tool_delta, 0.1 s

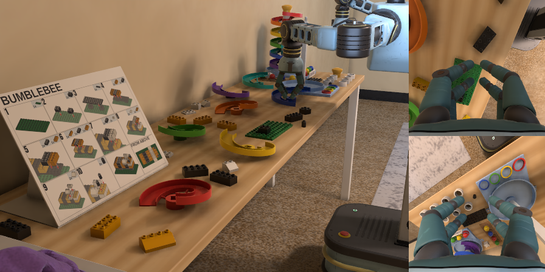R 618 297 2309, 0 100 -1, -83 0 -56, 40, tips 19 -29 131, 19 28 131, -19 28 131, -19 -28 131. L 295 380 1714, 1 99 11, 98 2 -22, 9, tips 19 13 131, 19 -12 131, -19 -12 131, -19 12 131. Base. Camera 492, 0 30 95, 100 0 0

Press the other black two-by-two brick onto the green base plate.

R500500500500500500501t500500500i500500500m500500500r500500500 L563515514493512512501t500500500i500500500m500499500r500500500 B500500500
